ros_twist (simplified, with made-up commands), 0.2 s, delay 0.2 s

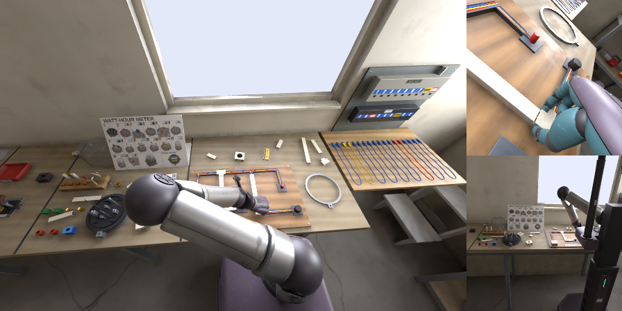R 329 10 879, 1 -1 -100, 13 -99 1, 11, tips 15 29 124, 15 65 125, 6 45 63, -10 43 56, -22 42 51. Base. Head -4 51. Camera 17 150 1673, 63 -5 -77, -7 -100 0

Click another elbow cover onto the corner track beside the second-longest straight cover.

twist: {linear: {x: 0.000, y: 0.000, z: 0.034}, angular: {x: 0.00, y: 0.00, z: 0.00}}
gripper: {position: 0.018}
thumb: {thumb_x: 0.000, thumb_y: -0.026, thumb_z: 0.001}
index: {index_x: 0.000, index_y: 0.025, index_z: 0.001}
middle: {middle_x: 0.000, middle_y: 0.000, middle_z: 0.000}
ring: {ring_x: 0.000, ring_y: 0.000, ring_z: 0.000}
little: {little_x: 0.000, little_y: 0.000, little_z: 0.000}
cmd_vel: {linear: {x: 0.000, y: 0.000}, angular: {z: 0.00}}
head: {pan: 0.00, tilt: 0.00}
